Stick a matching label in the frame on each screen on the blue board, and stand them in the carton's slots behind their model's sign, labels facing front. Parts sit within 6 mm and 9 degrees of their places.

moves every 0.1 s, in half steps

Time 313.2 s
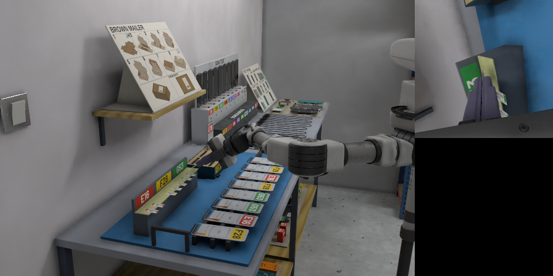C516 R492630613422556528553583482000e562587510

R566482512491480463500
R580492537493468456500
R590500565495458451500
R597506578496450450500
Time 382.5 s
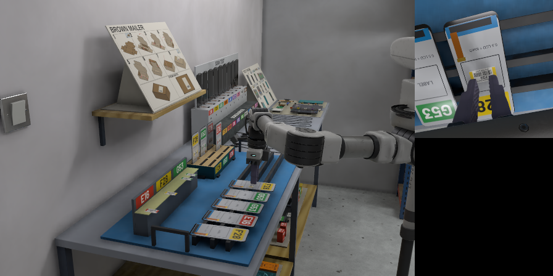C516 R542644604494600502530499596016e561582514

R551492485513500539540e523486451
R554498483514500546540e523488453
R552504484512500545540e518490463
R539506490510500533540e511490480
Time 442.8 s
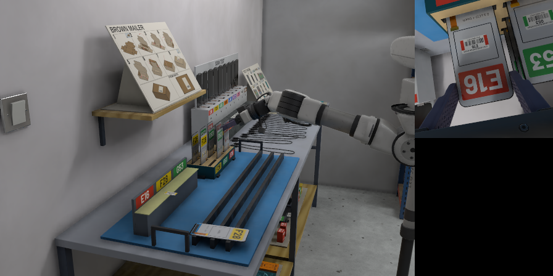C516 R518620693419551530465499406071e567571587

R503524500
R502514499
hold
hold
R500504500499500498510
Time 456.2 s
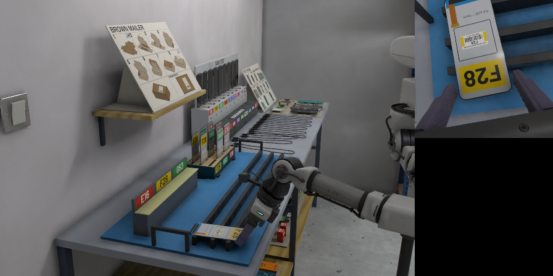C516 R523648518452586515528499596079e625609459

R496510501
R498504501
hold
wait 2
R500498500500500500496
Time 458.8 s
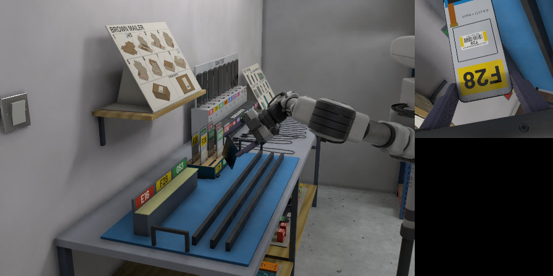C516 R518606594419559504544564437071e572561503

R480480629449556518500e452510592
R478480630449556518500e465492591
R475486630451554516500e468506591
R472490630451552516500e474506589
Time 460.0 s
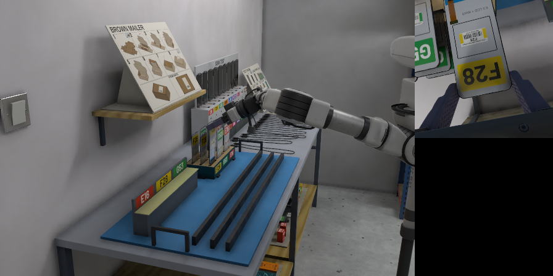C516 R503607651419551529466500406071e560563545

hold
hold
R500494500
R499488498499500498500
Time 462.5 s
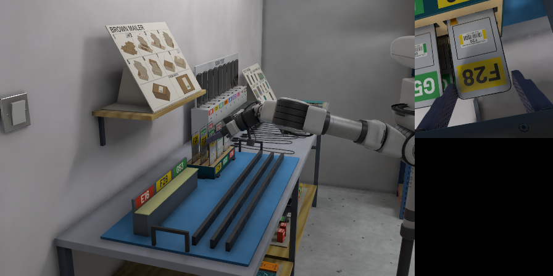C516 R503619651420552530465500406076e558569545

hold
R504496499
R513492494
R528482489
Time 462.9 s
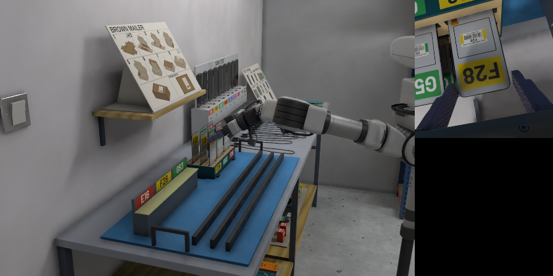C516 R505618650420552530465500406076e558568545

R545470482499500498500
R560458477
R568448475499498496500e510468472
R573438474e506486471
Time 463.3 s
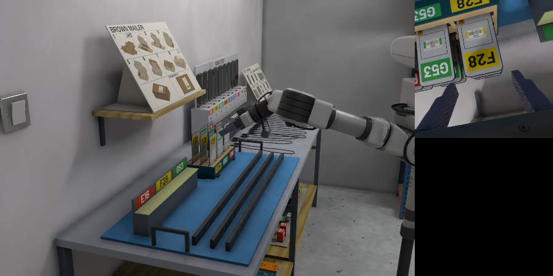C516 R517608646421554530465501406076e560562540

R579430472499500498500e505492469
R576430471e502504475
R567434476e503498482
R550452481e505490488
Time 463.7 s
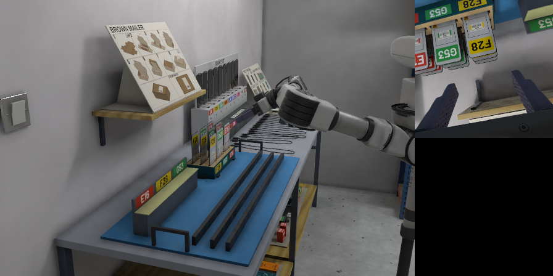C516 R531595641421554530465500406076e561561535

R535468488e506484495
R519482494
R507492496
hold
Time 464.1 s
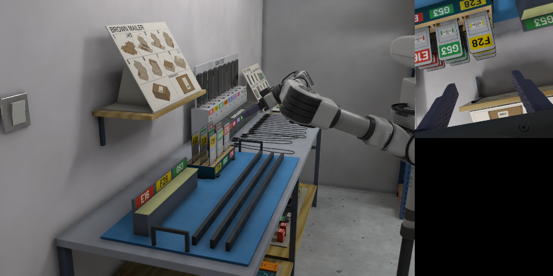C516 R535591639421554530465500406076e562559534

hold
hold
hold
hold
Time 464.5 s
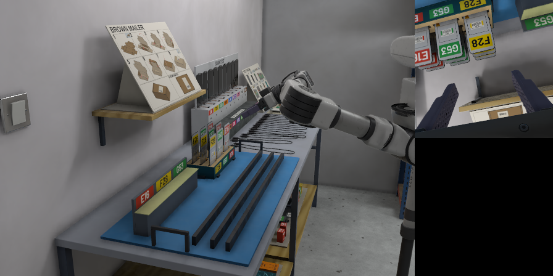C516 R535591639421554530465500406076e562559534

hold
hold
hold
hold
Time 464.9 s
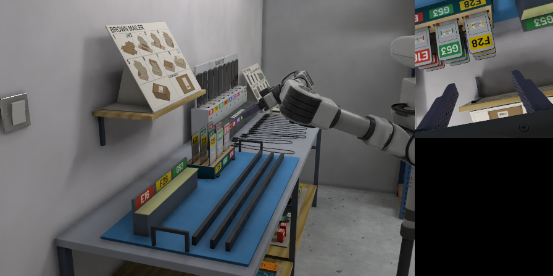C516 R535591639421554530465500406076e562559534

done
